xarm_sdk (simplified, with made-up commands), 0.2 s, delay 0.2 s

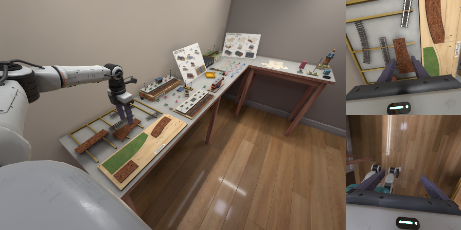R 345 -274 377, 0 0 -100, 0 -100 0, 128. L 439 584 69, 0 -1 -100, 0 -100 1, 56. Base. Head 37 39. Camera 138 52 554, 62 47 -63, 60 -80 0
right.set_servo_cartesian([344.8, -274.1, 376.6, 180.0, -0.1, 0.0])
right.set_gripper_position(850)
left.set_servo_cartesian([438.6, 583.8, 68.8, 179.4, -0.1, 0.0])
left.set_gripper_position(375)
base.move(0.0, 0.0, 0.0)
head.move(37.2, 39.0)

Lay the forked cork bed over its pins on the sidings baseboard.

right.set_servo_cartesian([344.8, -274.2, 376.5, 180.0, 0.0, 0.0])
left.set_servo_cartesian([441.1, 586.7, 68.2, 180.0, -0.2, 0.0])
base.move(0.1, 0.0, 0.0)
head.move(37.1, 38.9)
